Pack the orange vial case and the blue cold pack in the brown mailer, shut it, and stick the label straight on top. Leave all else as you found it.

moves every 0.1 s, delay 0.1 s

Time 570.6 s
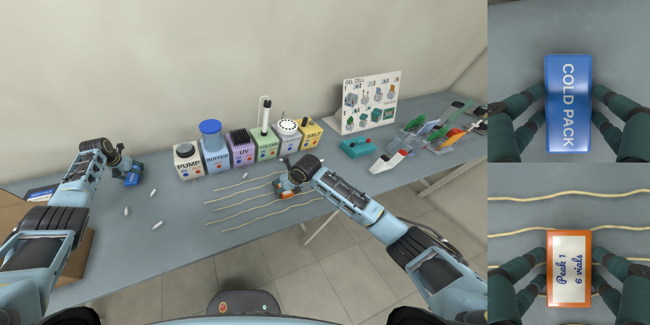C549 R543648346492595531596499527048t519468631i519533631m481532631r481467631e595598269 L371649366495596527599500517052t519534631i519465631m481465631r481534631e401586280 E500548

Rt500511498i500482496m500483496r500517497 Lt500488498i500520496m500519496r500482496
Rt500513497i500480495m500480495r500520495 L501499499i500520496m500519496r500481496
R500499499 L501496499t500488498
R501496499 L501489498
R501490499 L503476497
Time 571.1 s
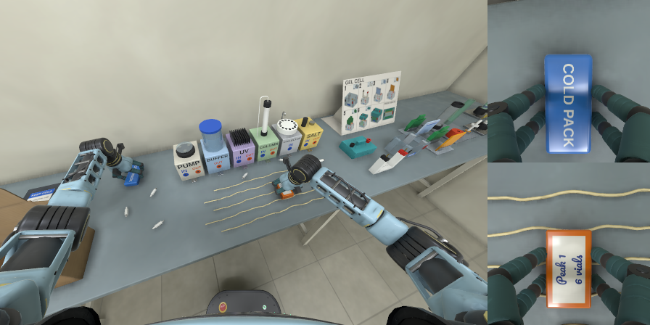C549 R543649346492595531596499527046t519469631i519532631m481531631r481469631e595598269 L371649366495596527599500517050t519533631i519466631m481466631r481533631e401586280 E500548

R501483499 L507464495
R500477498e503491506 L517459489
R500474498 L529461482500501500500
R500473497 L542468475500502500500
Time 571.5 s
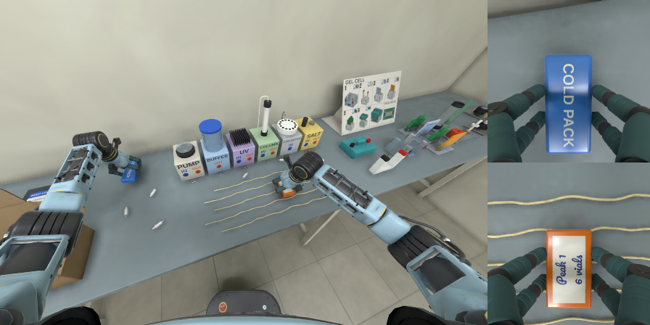C549 R543643346492595531596499527046t519469631i519532631m481531631r481469631e596596270 L374638364495596527599500517050t519533631i519466631m481466631r481533631e397589274 E500548

R500473496 L552475470501503499500
R500475493500502500500 L558480467501504499500
R499477489500504500500 L560482466e495514475
R498478485500506500500 L560482466500503499500
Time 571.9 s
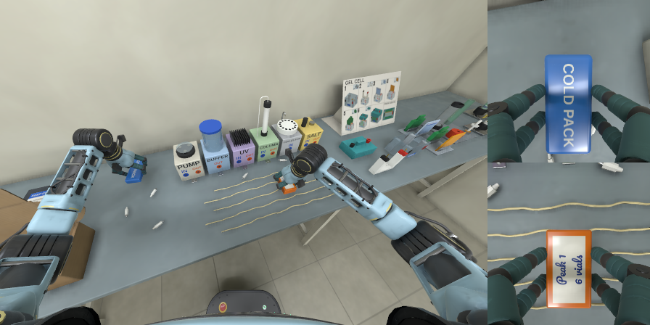C549 R542635345493595531596499526046t519469631i519532631m481531631r481469631e597595271 L391630355496596529599500513050t519533631i519466631m481466631r481533631e394595263 E500548

R497479483501506500500 L560483466500503499500
R496480482501506500500 L560483466500504499500
R496480482500506500500 L560483466500504499500
R496480481500507501500 L560482467500504499500
